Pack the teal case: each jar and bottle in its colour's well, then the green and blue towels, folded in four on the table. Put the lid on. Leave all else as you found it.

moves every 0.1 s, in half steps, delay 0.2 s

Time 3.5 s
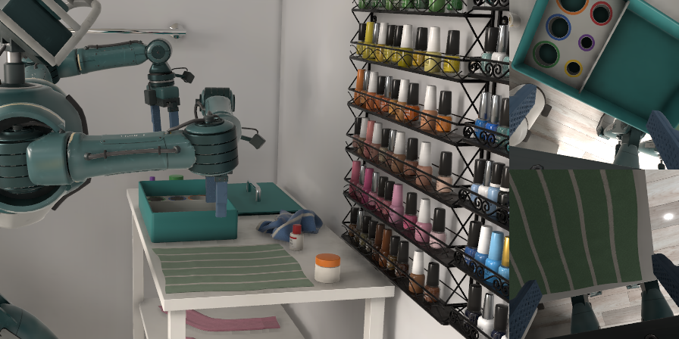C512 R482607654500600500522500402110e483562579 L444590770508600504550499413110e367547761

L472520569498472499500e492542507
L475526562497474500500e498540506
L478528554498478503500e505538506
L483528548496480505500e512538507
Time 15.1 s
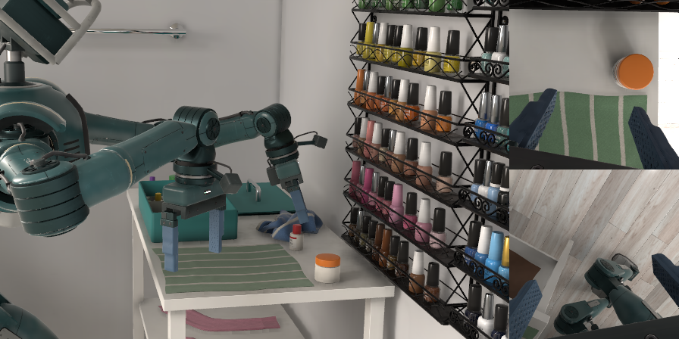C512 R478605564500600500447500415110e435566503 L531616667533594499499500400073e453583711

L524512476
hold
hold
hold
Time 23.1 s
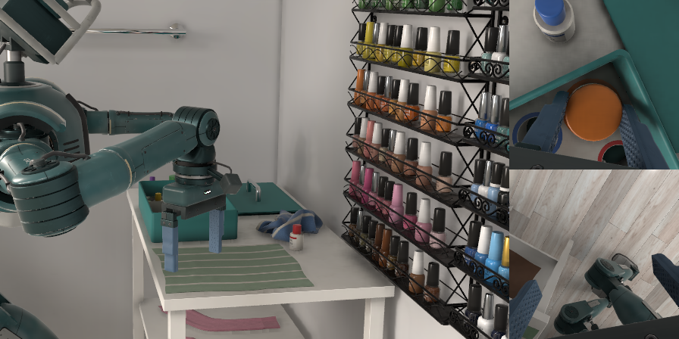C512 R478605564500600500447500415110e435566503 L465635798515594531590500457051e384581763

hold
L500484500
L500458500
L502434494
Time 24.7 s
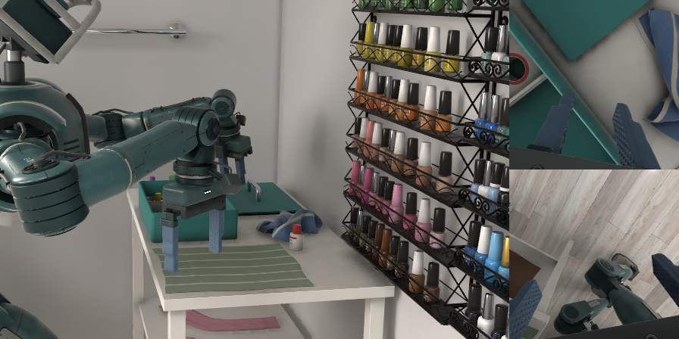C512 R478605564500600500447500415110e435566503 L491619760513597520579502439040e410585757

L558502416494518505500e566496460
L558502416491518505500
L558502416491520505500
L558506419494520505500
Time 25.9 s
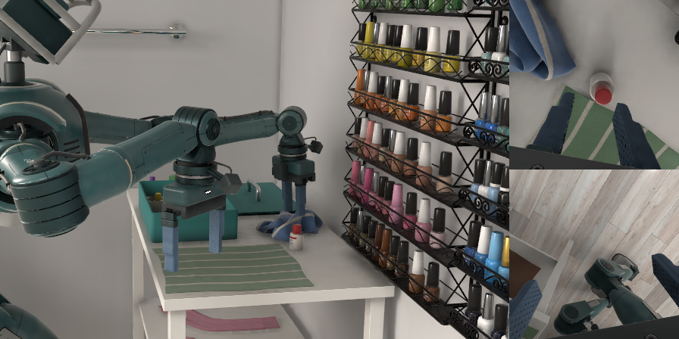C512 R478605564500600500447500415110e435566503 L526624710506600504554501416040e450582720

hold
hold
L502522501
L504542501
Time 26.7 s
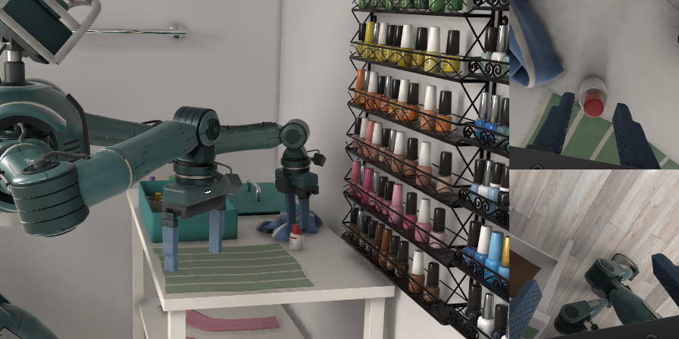C512 R478605564500600500447500415110e435566503 L528632708506600504554500416040e451584717

hold
L500500500500500500467
hold
L500500500
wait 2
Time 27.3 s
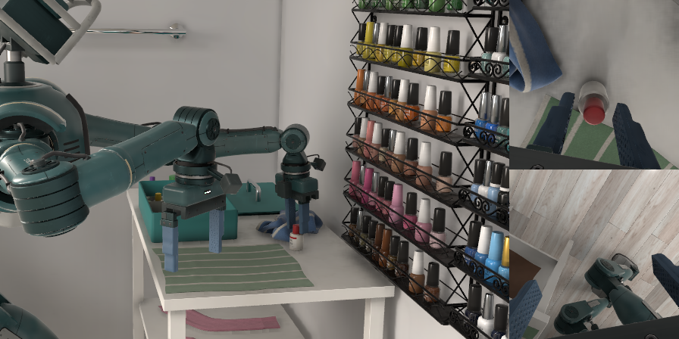C512 R478605564500600500447500415110e435566503 L528634708506600504554500416040e451585716

hold
hold
hold
hold
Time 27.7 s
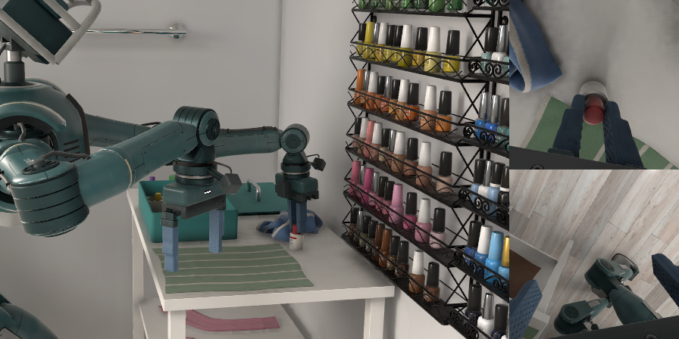C512 R478605564500600500447500415110e435566503 L528634708506600504554500416019e451585716

hold
L500474500
L499444502
L491418508e500462520
L481412521500498500500e493460532
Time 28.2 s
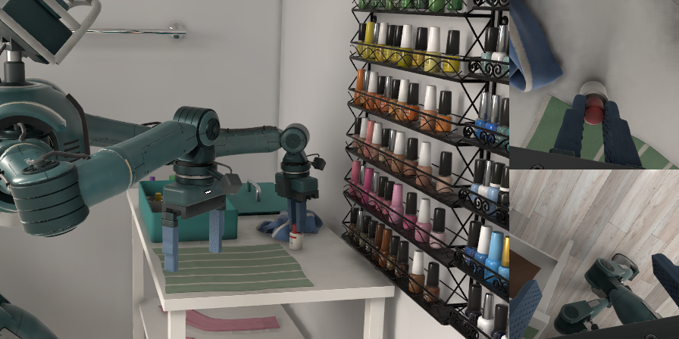C512 R478605564500600500447500415110e435566503 L528632708506600504554500416018e451585717

L465426541500496500500
L452448559500494500500
L442474572499492502500
L438490576499492502500
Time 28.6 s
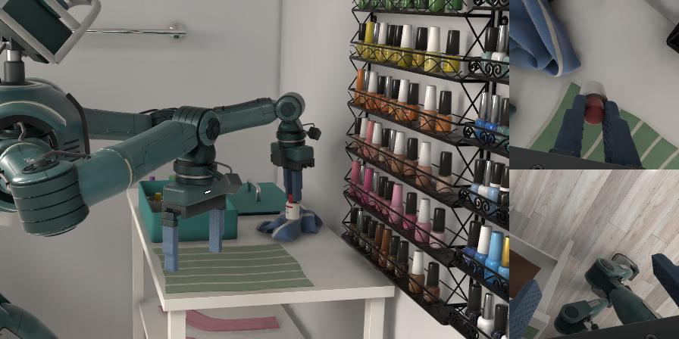C512 R478605564500600501447500415110e435566503 L524615713507600504555500416018e449578724

L437498578499494502500
L437500578502494501500e437502565
L434500578502492501500e431490566
L434500578499492502500
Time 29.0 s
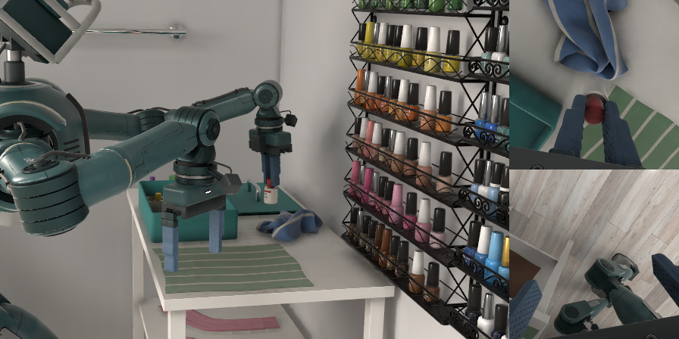C512 R478605564500600501447500415110e435566503 L511611729506600504559499420018e437581739

L438500576499492502500
L438502576500492500500
L438500576500492500500
L437500578500494500500
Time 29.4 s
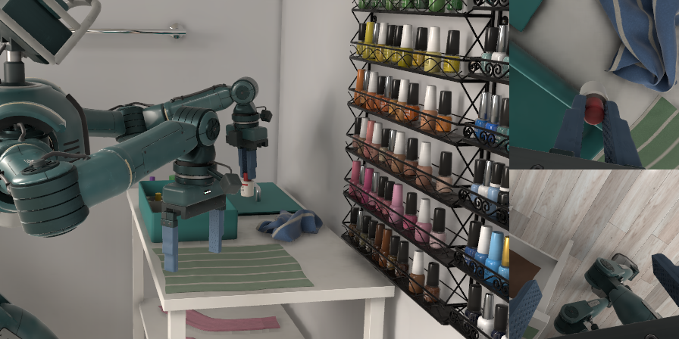C512 R478605564500600500447500415110e435566503 L497611747506600505564500423018e423580751

L437500578500494500500
L437500578500492500500
L437500578499492502500
L440504575502492501500
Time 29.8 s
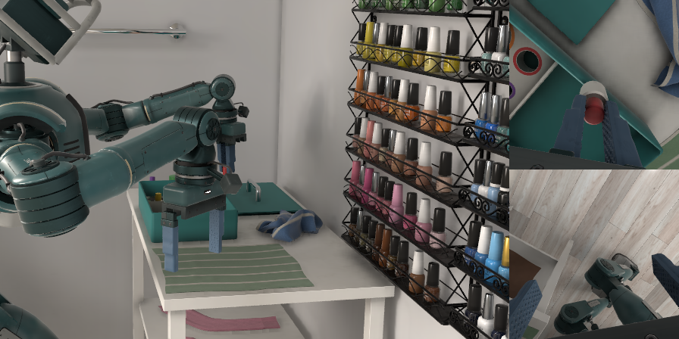C512 R478605564500600501447500415110e435566503 L485611762506600505568500426018e408580759

L451524560502494501500
L468544541500496500500e461496508
L484552521
L494548508
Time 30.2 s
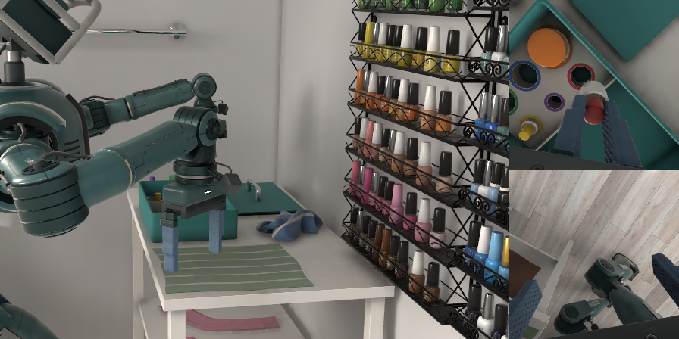C512 R478605564500600501447500415110e435566503 L471614780505600505572500431018e397578762

L500528500
hold
L501500498
hold
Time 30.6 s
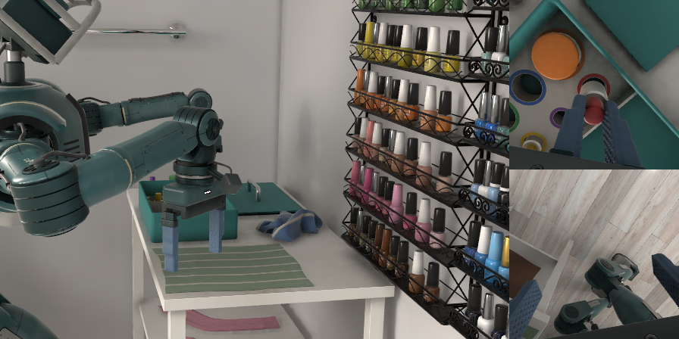C512 R478605564500600500447500415110e435566503 L469623783505600505573500431018e393579763

L500502500
L500508500
L501516498
L501518498
L500518500
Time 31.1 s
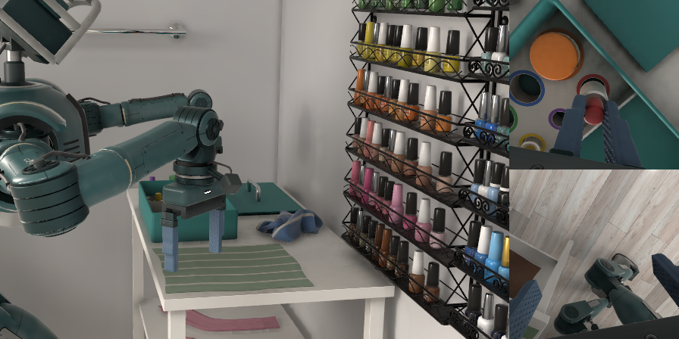C512 R478605564500600500447500415110e435566503 L469624783505600505573500431018e393579763

L500522500
L500528500
L500528500
L500524500
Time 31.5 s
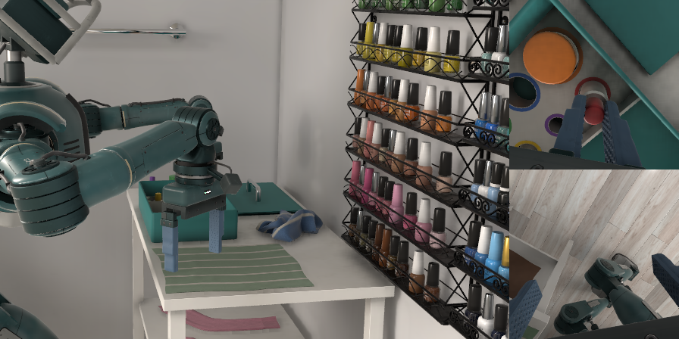C512 R478605564500600500447500415110e435566503 L469628782505600505573500431018e393580763

hold
L500504500
hold
hold
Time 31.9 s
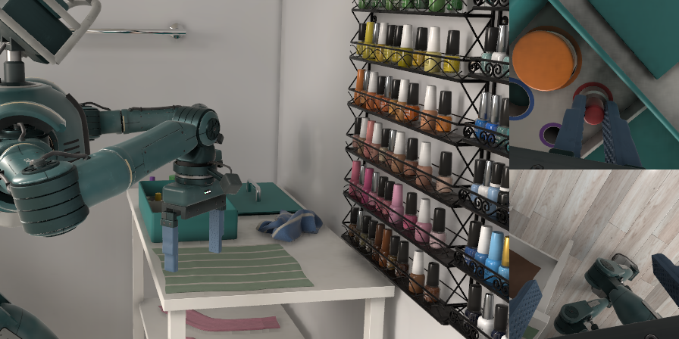C512 R478605564500600500447500415110e435566503 L469633782505600505573500431018e393582763

L500502500500500500510
L500502500500500500504
hold
hold
L500490500
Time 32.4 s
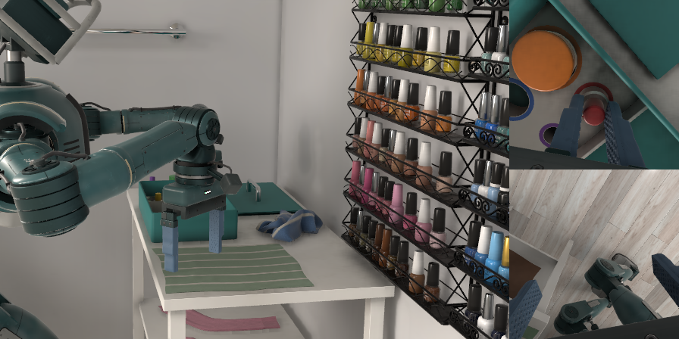C512 R478605564500600500447500415110e435566503 L469633782505600505573500431022e393582763

L500472500
L500452500
L500438500
L500438500
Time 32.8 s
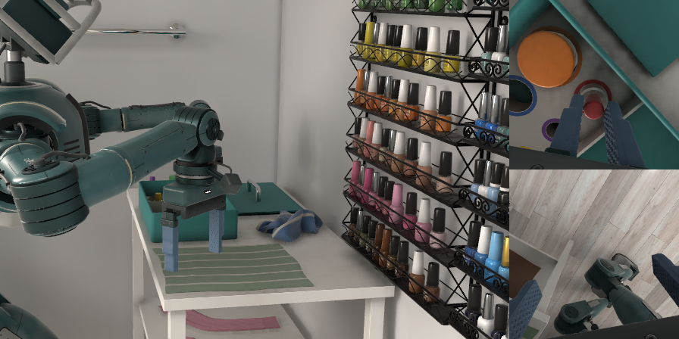C512 R478605564500600500447500415110e435566503 L469629782505600505573500431022e393581763

L500450500
L500468500
L500488500
hold
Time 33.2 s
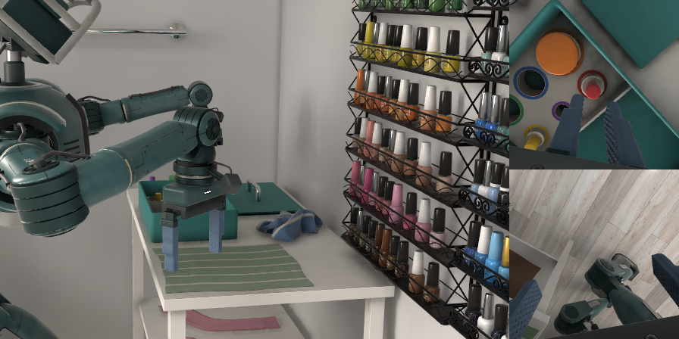C512 R478605564500600500447500415110e435566503 L469617782505600505573500431022e394578763

L500500500
hold
B500501500
B500505500
B500511500
B500517500
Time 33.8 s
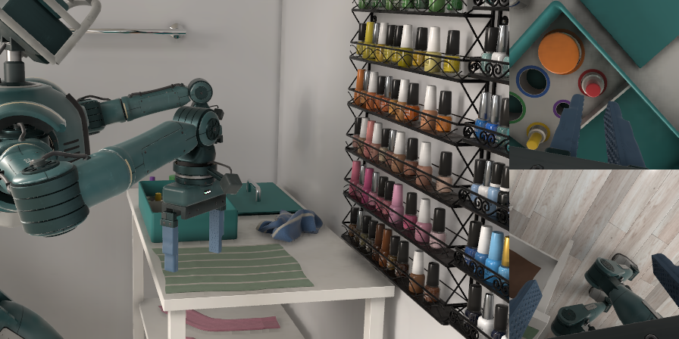C512 R478605564500600501447500415110e435566504 L469616783505600505573500431022e394578763

B500523500
B500527500
B500530500
B500533500
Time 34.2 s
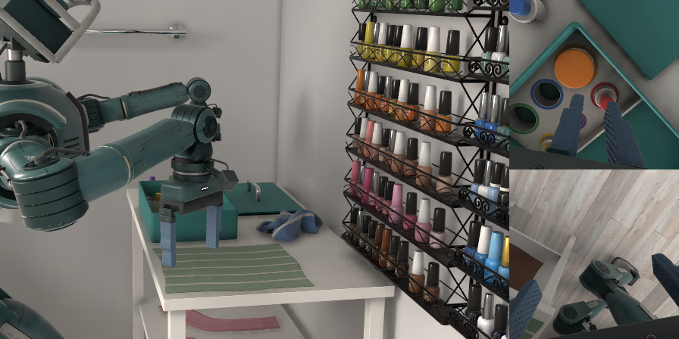C512 R476605572500600501447500415110e434566510 L467616791505600505573500431022e393578770

B500534500
B500535500
B500535500
B500533500
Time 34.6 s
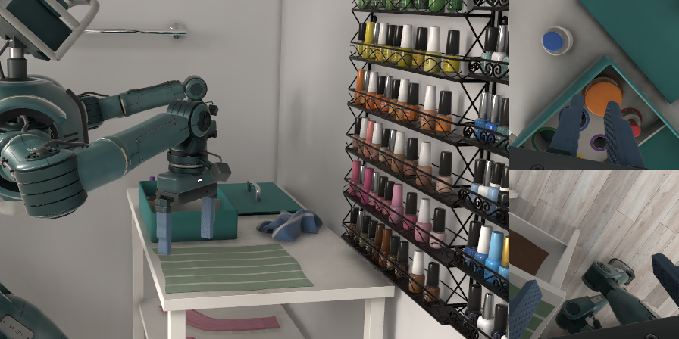C512 R473605586500600500447500415110e431566524 L464616805505600505573500431022e390578784

B500531500
B500528500
B500525501
B500520501
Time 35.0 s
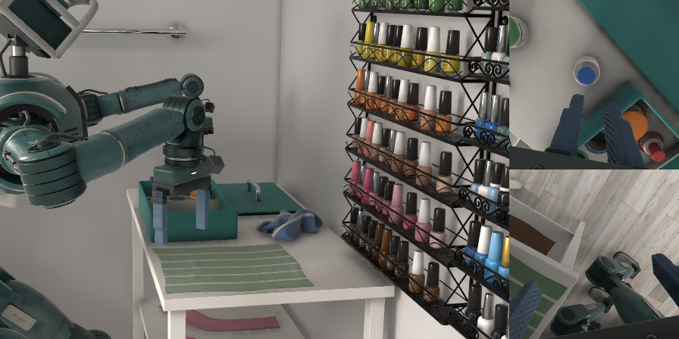C512 R469605601500600500447500415110e427566539 L461616819505600505573500431022e386578798

B500514500
B500509499
hold
hold
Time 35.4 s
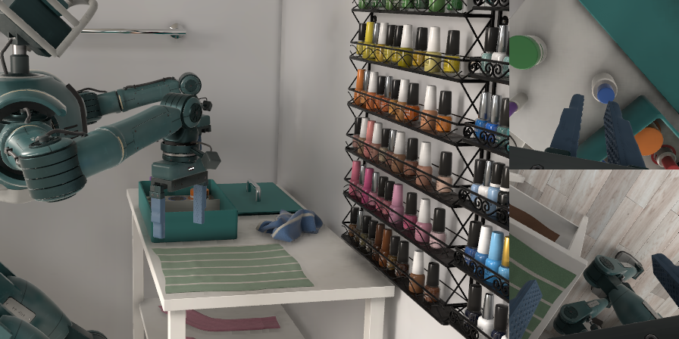C512 R468605608500600500447500415110e426566548 L459616827505600505573500431022e384578807

hold
hold
hold
L494502508500488500540
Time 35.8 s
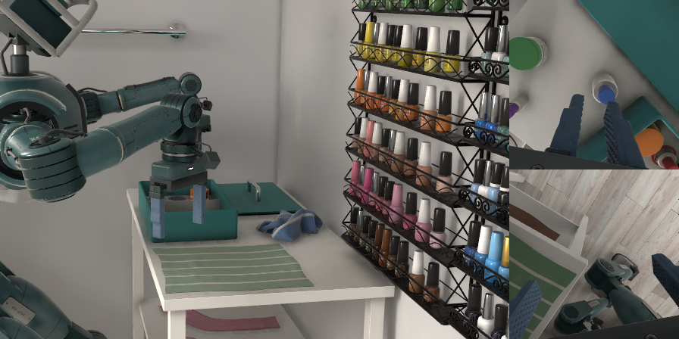C512 R468605609500600500447500415110e425566548 L459616827505600505573500431022e384578808

L487506517497474500540
L482508527496464502540
L478510531496456502500
L477510533496452502500
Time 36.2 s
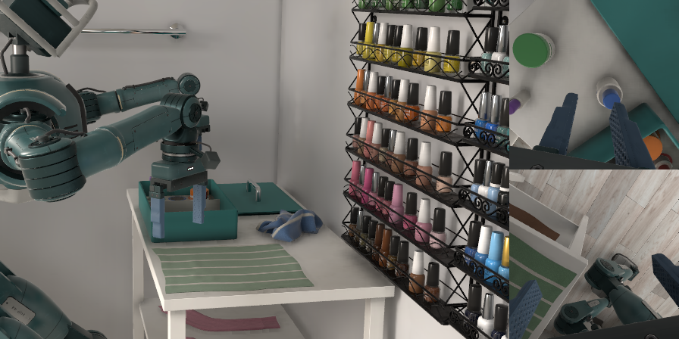C512 R468605609500600500447500415110e425566548 L457617829504600505579499438033e384578808

L476510534496452502500
L477510533496452502500
L477512533497454500500
L473518538497454500500
